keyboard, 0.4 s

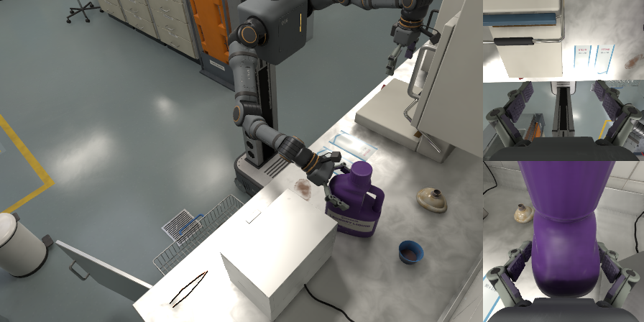R 236 881 612, 76 53 -38, -45 1 -89, 105. L 444 709 989, 0 100 1, -71 0 -70, 106. Camera 1926, -8 75 66, 99 11 0

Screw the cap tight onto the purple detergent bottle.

R> f1 s1
